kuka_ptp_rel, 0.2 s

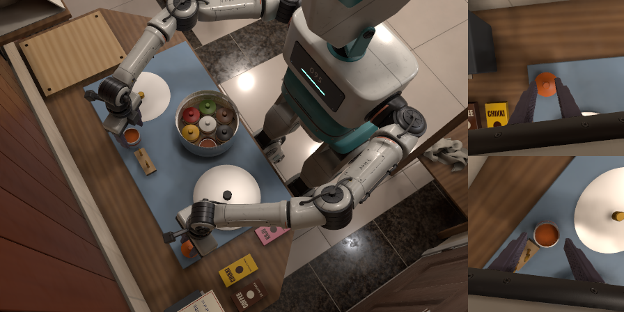R joints 93 28 -99 53 -83 86 -95, 610 -257 75, -1 0 -100, -86 -50 1, 76. L joints 99 14 -119 56 -75 64 -141, 650 141 57, 21 0 -98, 0 -100 0, 36. Torso joints 341. Base. Camera 712 334 1259, -26 -27 -93, -82 57 6

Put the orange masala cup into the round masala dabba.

R: PTP_REL {A1 -0.11, A2 -0.29, A3 -0.03, A4 -0.57, A5 0.00, A6 -0.05, A7 0.00}
